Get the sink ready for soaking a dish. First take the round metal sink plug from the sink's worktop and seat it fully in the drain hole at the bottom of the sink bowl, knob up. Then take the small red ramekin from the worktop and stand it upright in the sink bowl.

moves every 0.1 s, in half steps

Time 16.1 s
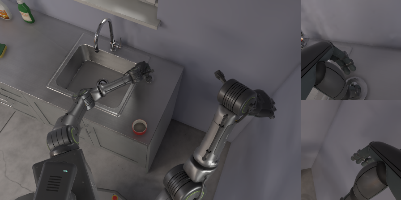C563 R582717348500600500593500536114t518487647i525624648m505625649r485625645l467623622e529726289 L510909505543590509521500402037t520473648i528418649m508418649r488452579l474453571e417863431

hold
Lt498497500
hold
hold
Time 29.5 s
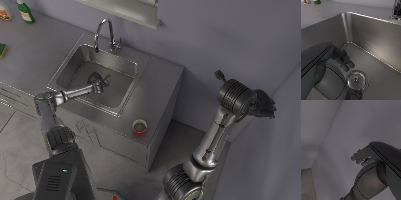C563 R582717348500600500593500536114t518487647i525624648m505625649r485625645l467623622e529726289 L432932505532590528567500426062t518485648i528405649m508406649r488451575l474452568e366856423

L543418407508536479500t500511500i500489500m500489500r500500502
L542426405510538475500t500511500i500489500m500489500r500500502
L542434408509540473500t500511500i500490500m500489500r500501502l501501501
L540438409509540473500t500511500i500490500m500489500
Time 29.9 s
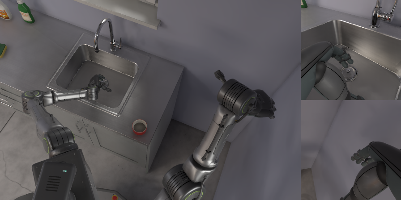C563 R582717348500600500593500536114t518487647i525624648m505625649r485625645l467623622e529726289 L439921492546585526552498415086t518497648i528392649m508393649r488451577l474453570e353846421

L541442411506542475500t500511500i500492500m500489500
L541446411504542476500t500510499i500490500m500489500
L543448410502544477500
L543448410502546480500i500495500
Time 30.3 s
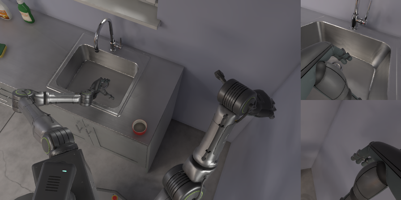C563 R582717348500600500593500536114t518487647i525624648m505625649r485625645l467623622e529726289 L448910475564576514527495404114t518511647i529378649m508378649r488452579l475454570e344838419

L544448409501546483500
L546448408501548487500
L549450405501548490500
L553448403501548494500
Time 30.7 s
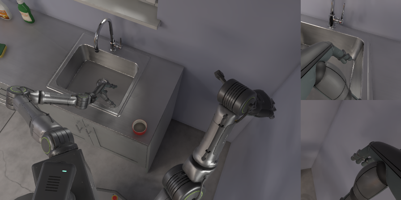C563 R582717348500600500593500536114t518487647i525624648m505625649r485625645l467623622e529726289 L456901459571570497500495400114t518512647i528378649m508377649r488452579l475454570e341831419

L558448400502548499500
L561448398504548502500
L564448394506546506500
L567450392507542507500
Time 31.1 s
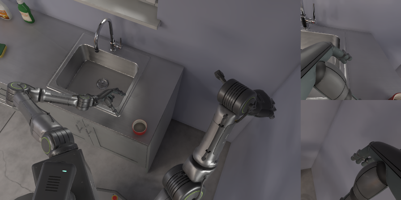C563 R582717348500600500593500536114t518487647i525624648m505625649r485625645l467623622e529726289 L465894444568571481476496403114t518512647i528378649m508377649r488452579l475454570e342828423

L566454395506538506500
L565460400507532503500
L553472419503526501500
L542482439503518501500
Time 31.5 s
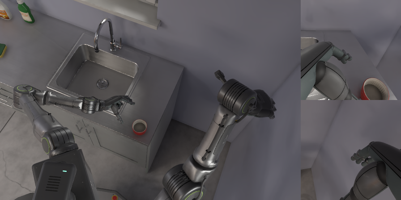C563 R582717348500600500593500536114t518487647i525624648m505625649r485625645l467623622e529726289 L477887425560574470455499411114t518512647i528378649m508377649r488452579l475454570e348837422

L524492464
hold
hold
L498498497
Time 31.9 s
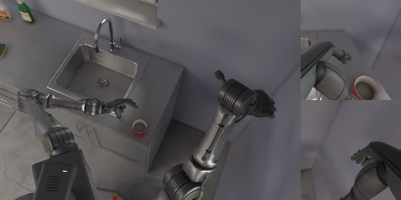C563 R582717348500600500593500536114t518487647i525624648m505625649r485625645l467623622e529726289 L481886420558574468452500413114t518512647i528378649m508377649r488452579l475454570e350843421

hold
hold
L509512492
L521526485499500498500
L537544477
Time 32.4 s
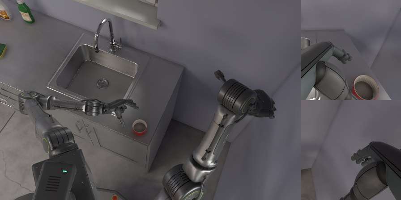C563 R582717348500600500593500536114t518487647i525624648m505625649r485625645l467623622e529726289 L481887420558574467451500413114t518512647i528378649m508377649r488452579l475454570e351848418

L546556471
L549566469
L545570470
L536564475502500499500
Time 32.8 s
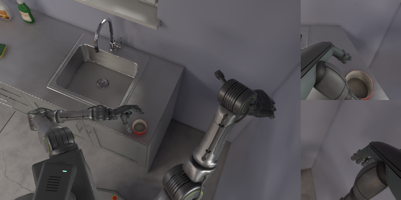C563 R582717348500600500593500536114t518487647i525624648m505625649r485625645l467623622e529726289 L490899415559574467451499413114t518512647i528378649m508377649r488452579l475454570e360870403

L526554481
L516544488
L511536491
L506524494
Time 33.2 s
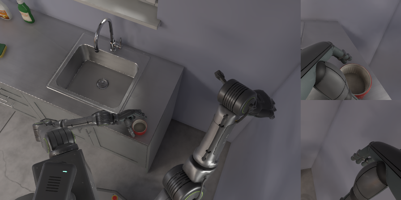C563 R582717348500600500593500536114t518487647i525624648m505625649r485625645l467623622e529726289 L494908413559574467451500413114t518512647i528378649m508377649r488452579l475454570e364879392

hold
L499502498500500500500
L498498497
hold
hold
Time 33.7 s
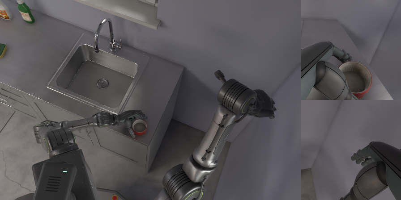C563 R582717348500600500593500536114t518487647i525624648m505625649r485625645l467623622e529726289 L494909413559574467451500413114t518512647i528378649m508377649r488452579l475454570e365880391

Lt500492501i500503500m500504500
Lt500491501i500504500m500505500
Lt500492501i500503500m500505500
Lt500495500i500496498m500505500
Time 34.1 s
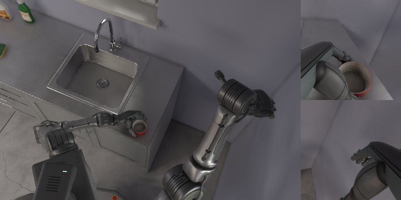C563 R582717348500600500593500536114t518487647i525624648m505625649r485625645l467623622e529726289 L494909413559574467451500413102t518504648i528386651m508382649r488452579l475454570e365880391

Lt500495500i500491498m500505500
Lm500505500
Lt500495500m500505500
Lt500495500m500505500
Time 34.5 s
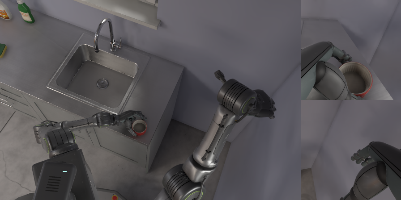C563 R582717348500600500593500536114t518487647i525624648m505625649r485625645l467623622e529726289 L494909413559574467451500413097t518499648i528380650m508388649r488452579l475454570e365880391

Lt500495500m500505500
Lt500501500m500505500
Lm500505500
Lt500499500m500501500
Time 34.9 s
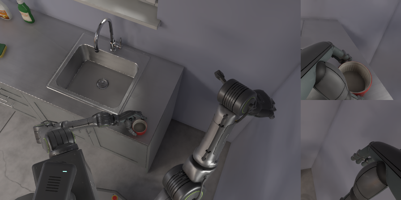C563 R582717348500600500593500536114t518487647i525624648m505625649r485625645l467623622e529726289 L494909413559574467451500413093t518497648i528380650m508393649r488452579l475454570e365880391

Lt500487500i500503501m500504500r500500498l500500499
Lt501477499i500509502m500508499r500500496l500500497
Lt501471498i500512502m500513498l501500497
Lt501475498i500509502m500516498r500500496l501499497
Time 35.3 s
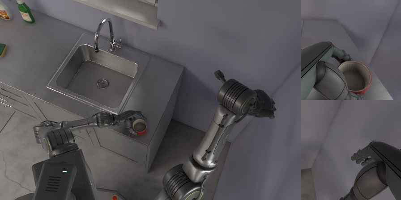C563 R582717348500600500593500536114t518487647i525624648m505625649r485625645l467623622e529726289 L494909413559574467451500413084t518491648i528387651m508392649r488452575l475453568e365880391

Lt501474498i499508501m500520498r500500497l501499497
Lr500500497l501499497
Lr500499497l500499497
Lt501473497i500504500r500499497l500500497
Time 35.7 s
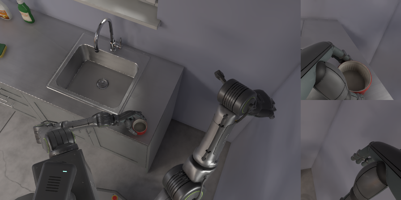C563 R582717348500600500593500536114t518487647i525624648m505625649r485625645l467623622e529726289 L494909413559574467451500413082t518491648i528390652m508393649r489452571l475452564e365880391

hold
Lr499499497l500499498
L499494498
L497478502
L490460511500496500500m500520497r500498498l500499499
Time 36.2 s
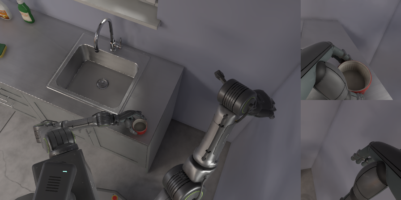C563 R582717348500600500593500536114t518487647i525624648m505625649r485625645l467623622e529726289 L494908413559573467452500413082t519490648i528390651m508392649r488451568l474451561e365880391

L472444531500490500500
L451436554500482500500
L432442576500474500500
L420450588500468500500
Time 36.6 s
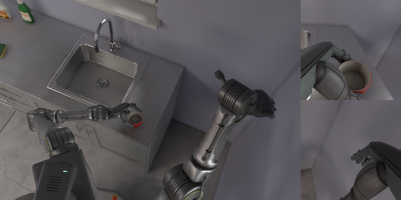C563 R582717348500600500593500536114t518487647i525624648m505625649r485625645l467623622e529726289 L488899421562574472459500409082t519490648i528390651m507392649r488449566l474450560e357867404

L416462595500464500500
L413472599502460499500
L413484599502456499500
L413494599502454499500
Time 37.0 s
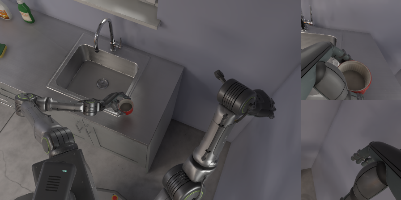C563 R582717348500600500593500536114t518487647i525624648m505625649r485625645l467623622e529726289 L472894441567574489484499401082t519490648i528390651m507392649r488449566l474450560e347845416

L415504598500452500500
L417510597500450500500t499474497
L420516595500450500500
L422520594502450499500
